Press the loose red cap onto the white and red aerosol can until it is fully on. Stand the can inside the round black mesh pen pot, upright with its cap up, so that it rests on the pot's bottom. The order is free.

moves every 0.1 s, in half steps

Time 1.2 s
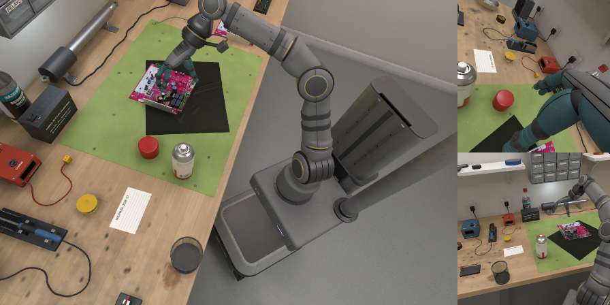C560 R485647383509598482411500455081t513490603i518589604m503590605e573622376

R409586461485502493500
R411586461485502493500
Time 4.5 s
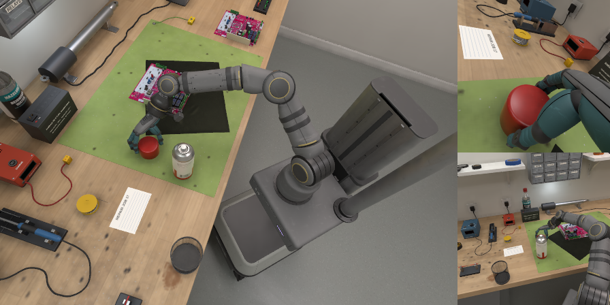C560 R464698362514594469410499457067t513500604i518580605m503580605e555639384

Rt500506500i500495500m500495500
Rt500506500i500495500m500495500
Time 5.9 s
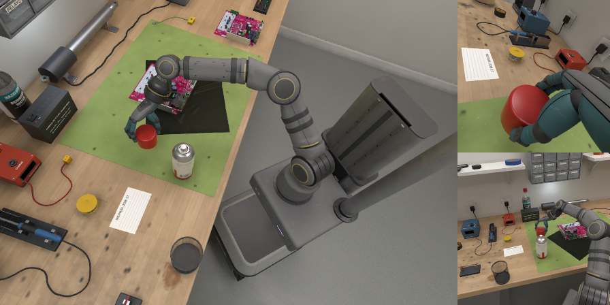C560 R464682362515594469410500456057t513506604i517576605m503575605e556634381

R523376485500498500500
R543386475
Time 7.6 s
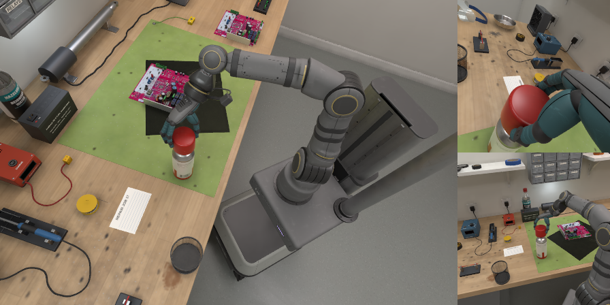C560 R493656346516594470411500454057t513506604i517575605m503575605e584612358

R500524500502500502500t502535493i500476498m500488498
R500534500t502536492m500487498e505502507
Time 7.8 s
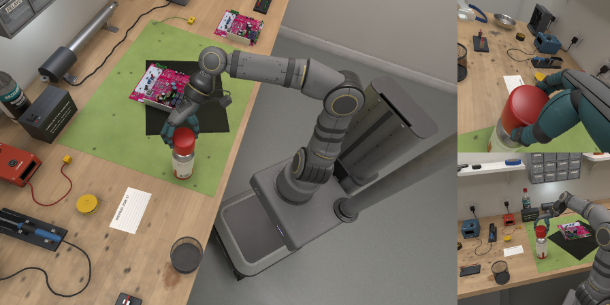C560 R493657346516594470411500454056t512506604i518575605m503575605e584612358

R500536500t503537491i499475497m501486498
R498534500t503538491
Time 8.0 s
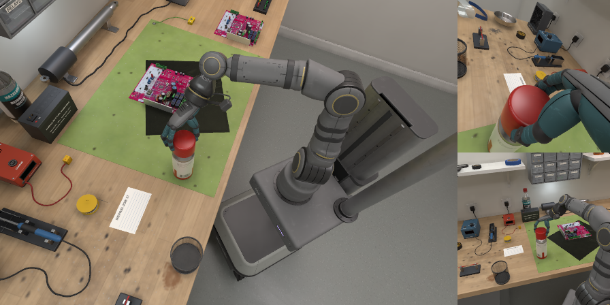C560 R493661346515594470411500454057t512506604i518575605m503575605e584612359

R498530500
R498526500
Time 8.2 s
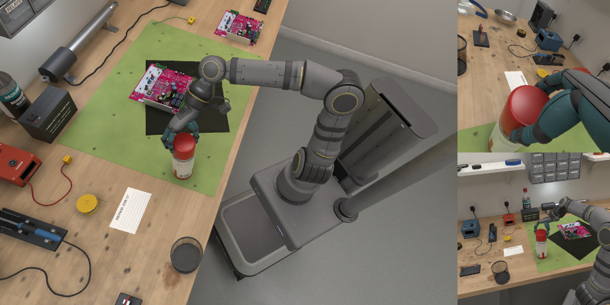C560 R493664346515594470411500454057t512505605i518575605m504575605e584613360

R498522500
R498522500
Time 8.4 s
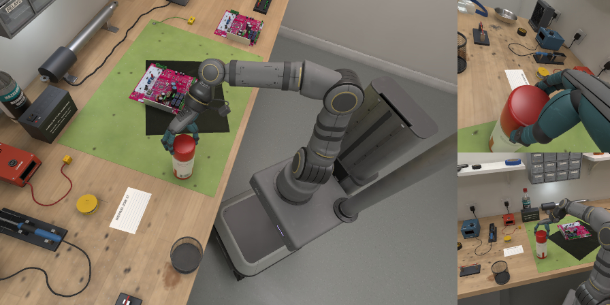C560 R493665346515594470411500454058t512505605i518575605m504575605e584613361

R500522500
R500528500
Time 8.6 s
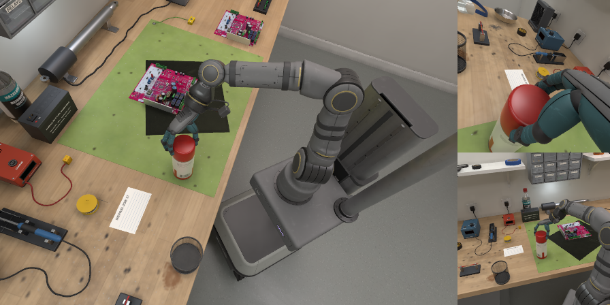C560 R493666346514594470411499454058t513505605i519575605m504575605e584613361

R500530500
R500530500
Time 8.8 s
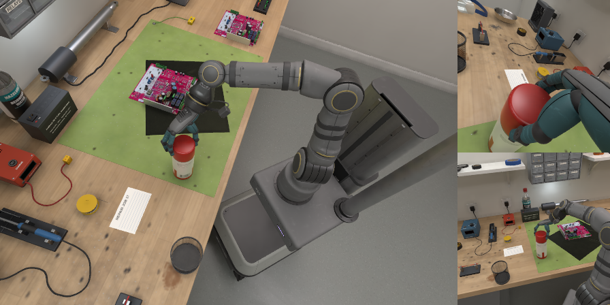C560 R493667346514594470411499454058t514505605i519576605m504576605e584613361

hold
R500528500
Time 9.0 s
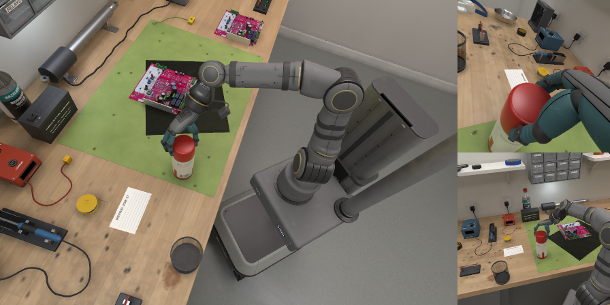C560 R493667346514594470411498454058t514505605i519576605m505575605e584613362

hold
hold
R500516500
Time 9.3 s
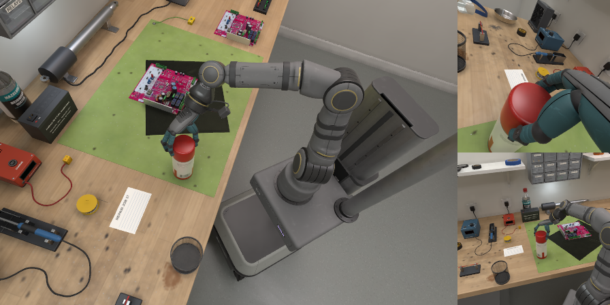C560 R493667346514594470411498454058t514505605i519576605m505575605e584613362

R500506500
R500494500
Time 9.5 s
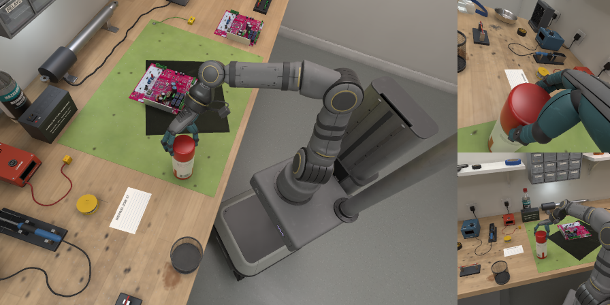C560 R493667346514594470411499454058t514505605i519575605m504575605e584613361

R500482500
R500460498500502498500
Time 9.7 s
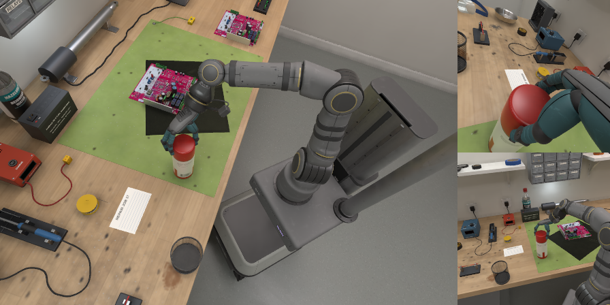C560 R493665346515594470411500454058t512505604i518575605m504576605e584613361

R499436494t504539491
R501412484500502500500
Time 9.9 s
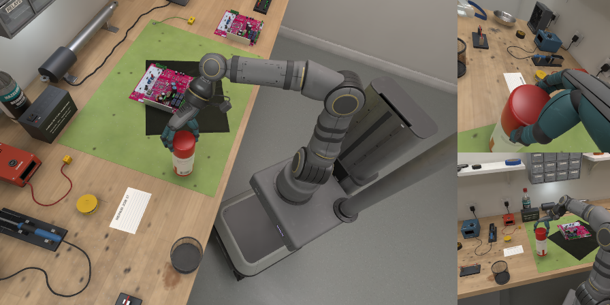C560 R493659345515594470411500455058t512505605i518575605m504576605e584612359

R503396470500502500500
R505394446e509494479
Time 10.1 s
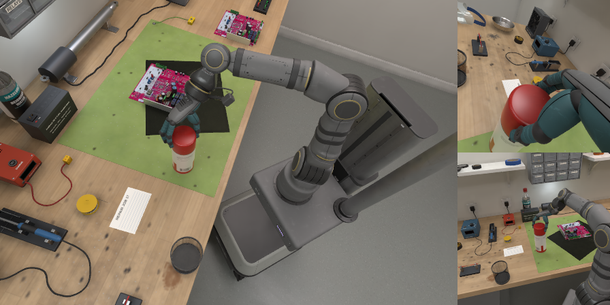C560 R493649342514594470410499456058t513505605i518575605m504576605e585611355

R509406420500502498500e513498496
R510430398498502500500e515500507
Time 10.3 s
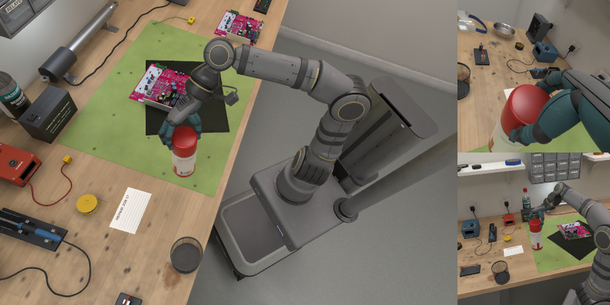C560 R494643337515594470410500456058t513505605i518575605m504576605e586611354

R513454385498502500500e513500508
R514478375498502500500e509502509
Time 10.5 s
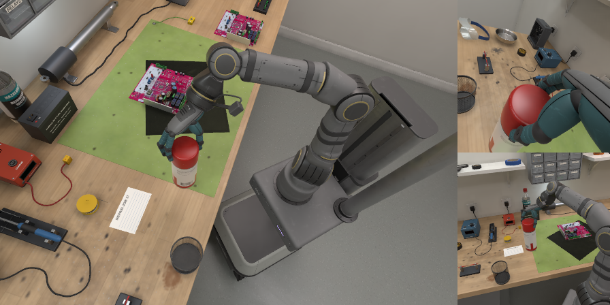C560 R495638324514594470410500457058t513505605i518575605m504576605e587611354

R515494371e503502509
R513502370498502500500e496500497
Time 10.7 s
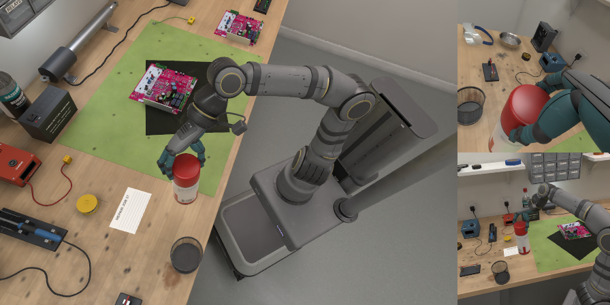C560 R496638312514594470410500457058t513505605i518575605m504576605e587611355

R513504372498502500500e490498486
R512502376498504500500
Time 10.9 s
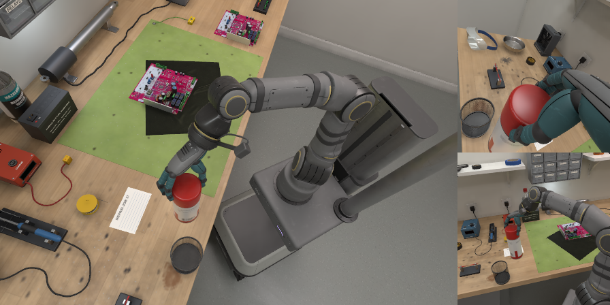C560 R498638301514594469409500458058t513505605i518575605m504576605e586611354

R513502383
R510502398
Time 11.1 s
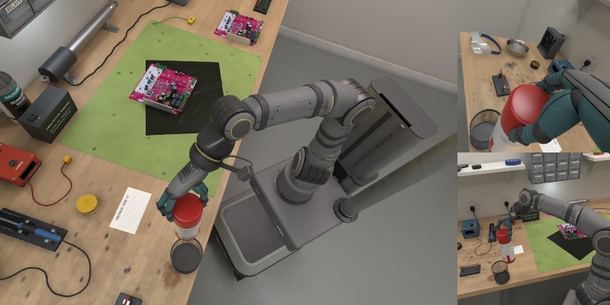C560 R499638290514594469409500459058t513505605i518575605m504576605e585611351

R508502416
R506502438
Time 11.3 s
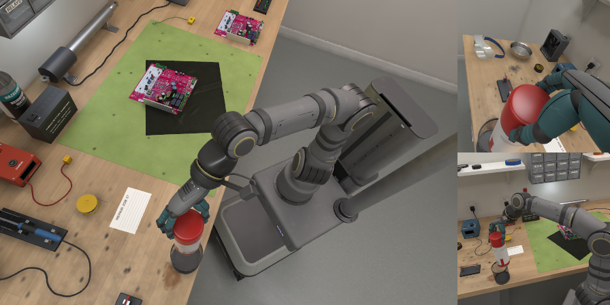C560 R500639283514594469409500459058t513505605i518575605m504576605e584610347

R503500458500502500500
R502498478
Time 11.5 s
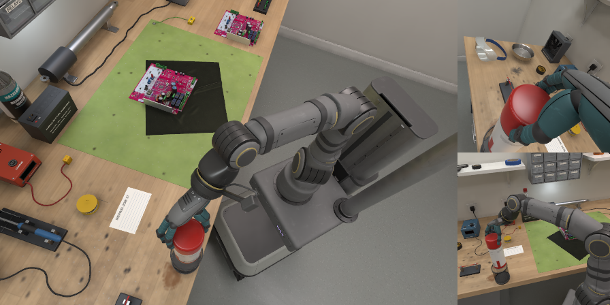C560 R500639279514594469409500460058t513505605i518575605m504576605e584610344

hold
R500498500
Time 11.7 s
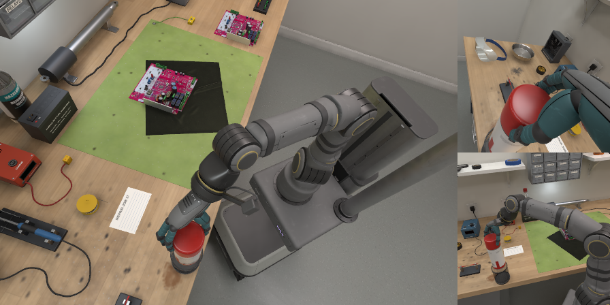C560 R500639279514594469408500460058t513505605i518575605m504576605e584610344

hold
hold
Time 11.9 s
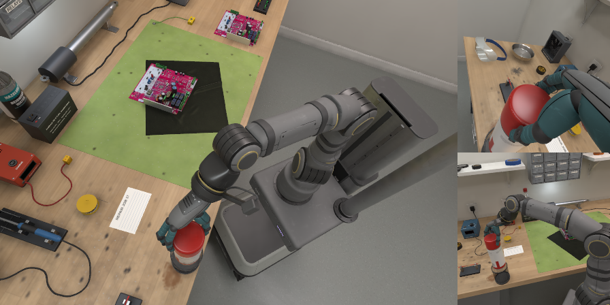C560 R500639279514594469408500460058t513505605i518575605m504576605e584610344

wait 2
R497498504
hold
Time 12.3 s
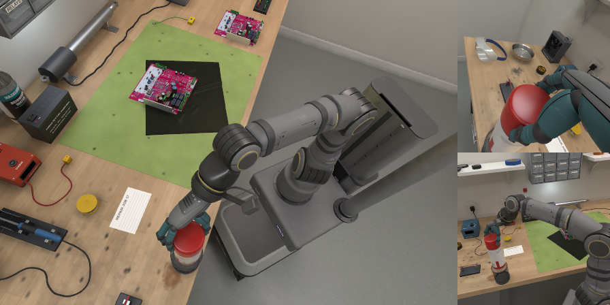C560 R500639279514594469408500460058t513505605i518575605m504576605e584610344

hold
hold
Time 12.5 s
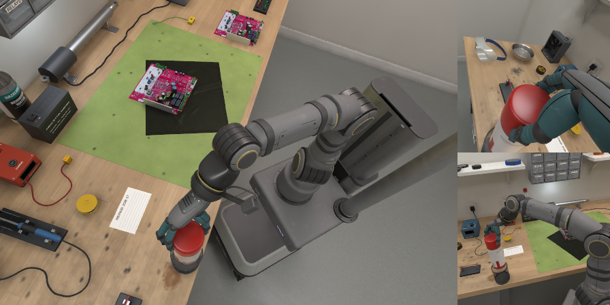C560 R500639279514594469408500460058t513505605i518575605m504576605e584610344

R496502497
R495508493
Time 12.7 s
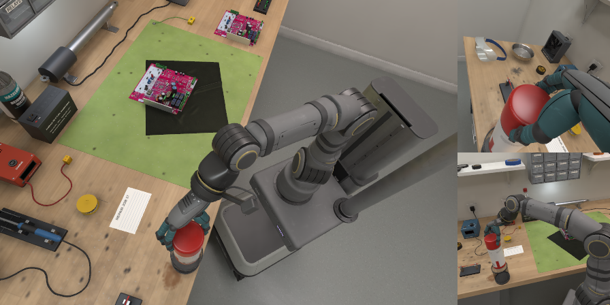C560 R500639279514594469408500460058t513505605i518575605m504576605e584610344

R495514493
R499518496
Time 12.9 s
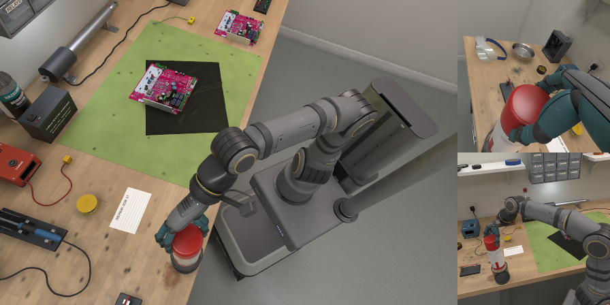C560 R499641278514594469408500460058t513505605i518575605m504576605e584610343

R498518500
R500518502
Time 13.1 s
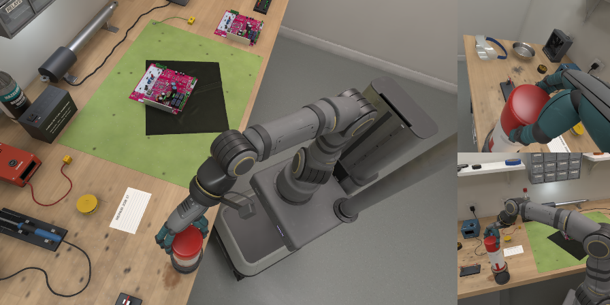C560 R499643278514594469408500460058t513505605i518575605m504576605e584610343

hold
hold
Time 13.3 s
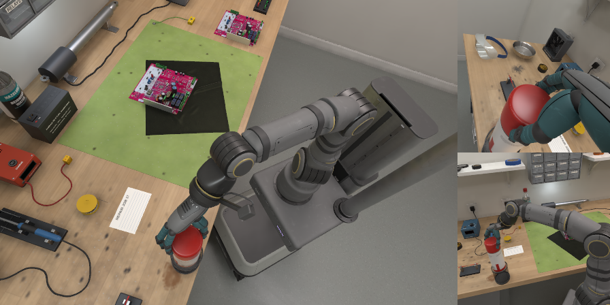C560 R500644278514594469408500460058t513505605i518575605m504576605e584610344

hold
hold
R498512502
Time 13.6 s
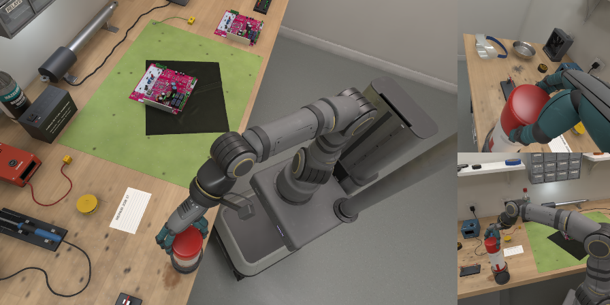C560 R500644278514594469408500460058t513505605i518575605m504576605e584610344

R498526502
R500546502
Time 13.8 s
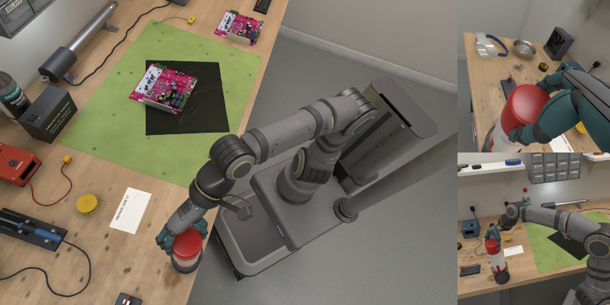C560 R499647278514594469408500460058t513505605i518575605m504576605e584610344

R500558502498500502500
R500564502
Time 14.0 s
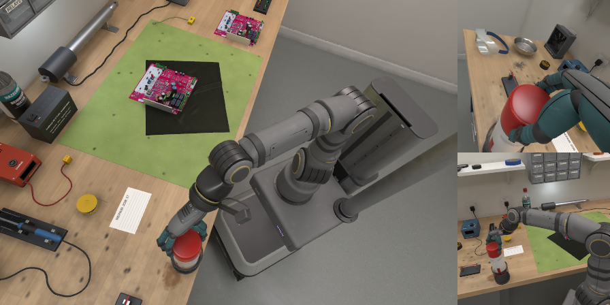C560 R500653278513594468408500460058t513505605i518575605m504575605e584610345

R500562502
R500554500
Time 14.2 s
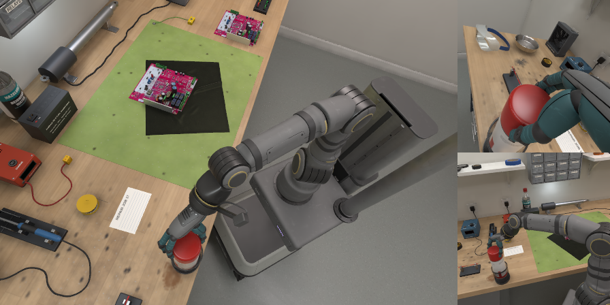C560 R500659278513594468409499460058t513505605i518575605m504576605e584610346

R500544502
R500534502
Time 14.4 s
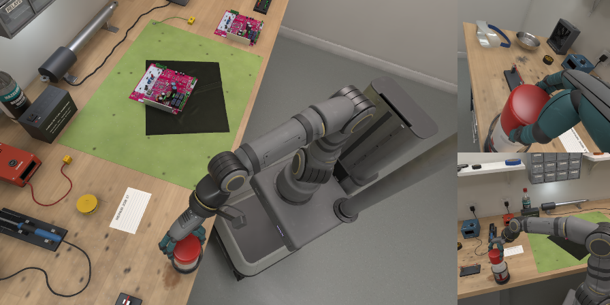C560 R500663278513594468409499460058t513505605i518575605m503575605e584610345

R500524502
R500520500
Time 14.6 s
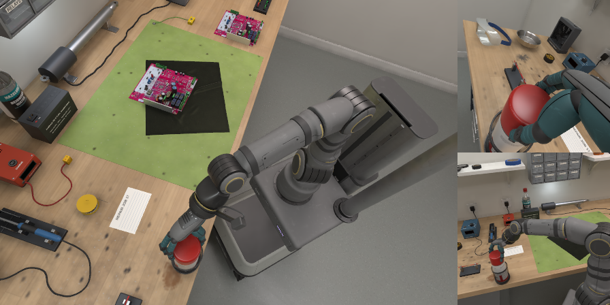C560 R500665278513594468409499460058t513505605i518575605m503575605e583610345

R498514500
R500510500
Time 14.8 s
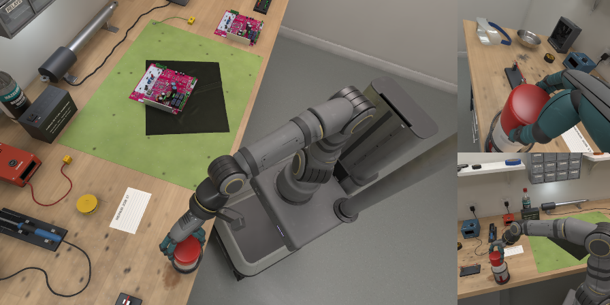C560 R500666278513594468409499460058t514505605i518575605m504575605e583610345

hold
R498506502
